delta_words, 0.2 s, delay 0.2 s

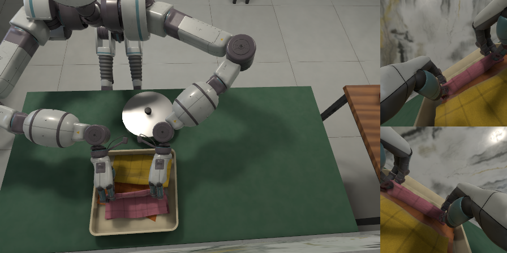R -265 997 153, 6 87 -49, 10 -50 -86, 0, tips 23 51 152, 29 69 154, 6 66 152. L -81 998 168, 0 87 -50, 1 50 87, 0, tips 24 -52 152, 30 -71 155, 6 -67 153. Base. Camera 1850, 5 90 42, 100 -5 0

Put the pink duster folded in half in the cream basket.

R right 0 open 11t499490501i501505500m500509502 L right 0 open 10t496511502i499497500m500494502 B500500500
